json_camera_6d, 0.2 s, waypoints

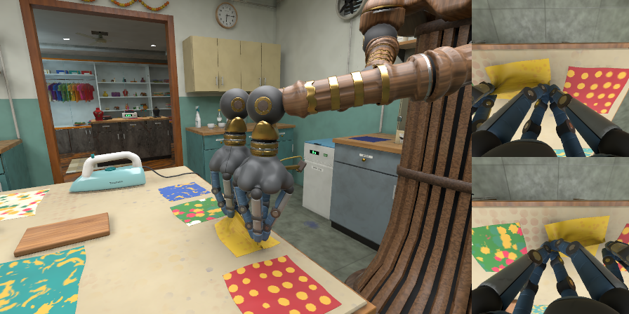R -8 143 697, -3 98 20, -29 18 -94, 0, tips 0 -9 183, 14 -2 181, -1 10 184, -14 2 182. L 56 170 578, -3 98 20, 95 9 -29, 1, tips 0 9 183, 11 -1 182, 1 -12 184, -9 -2 183. Camera 1211, -2 -97 -23
{"right": {"position": [-0.008, 0.143, 0.697], "rotation": [0.956, 0.086, -0.280, -0.292, 0.182, -0.939], "gripper": 0.000, "thumb": [0.000, -0.009, 0.183], "index": [0.014, -0.002, 0.181], "middle": [-0.001, 0.010, 0.184], "ring": [-0.014, 0.002, 0.182]}, "left": {"position": [0.056, 0.170, 0.578], "rotation": [0.299, -0.185, 0.936, 0.954, 0.085, -0.288], "gripper": 0.001, "thumb": [0.000, 0.009, 0.183], "index": [0.011, -0.001, 0.182], "middle": [0.001, -0.012, 0.184], "ring": [-0.009, -0.002, 0.183]}}

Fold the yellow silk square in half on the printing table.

{"right": {"position": [-0.008, 0.144, 0.697], "rotation": [0.956, 0.085, -0.280, -0.291, 0.184, -0.939], "gripper": 0.000, "thumb": [0.000, 0.004, 0.177], "index": [0.001, 0.000, 0.175], "middle": [0.000, -0.006, 0.177], "ring": [0.000, 0.000, 0.175]}, "left": {"position": [0.056, 0.171, 0.578], "rotation": [0.300, -0.187, 0.936, 0.954, 0.083, -0.289], "gripper": 0.000, "thumb": [0.000, 0.003, 0.180], "index": [0.005, 0.000, 0.179], "middle": [0.000, -0.006, 0.179], "ring": [-0.004, 0.000, 0.180]}}
